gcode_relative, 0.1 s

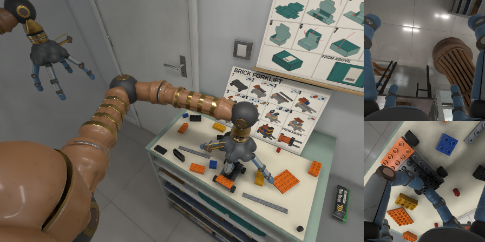R 264 -706 71, 0 0 -100, 62 -78 0, 12, tips 0 -16 163, 145 0 158, 0 16 163, -146 0 158. L 745 -119 335, 0 0 -100, 0 -100 0, 195, tips 0 110 179, 110 0 179, 0 -110 179, -110 0 179. Base. Camera -73 -448 748, 69 -14 -71, -29 -95 -9

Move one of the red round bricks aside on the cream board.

T1 G91 G1 X14.6 Y-11.4 Z1.7 A0.0 B0.0 C4.8 S17.7
T1 M100 (thumb) 0.0 -2.8 -0.1
T1 M100 (middle) 0.0 2.1 0.1
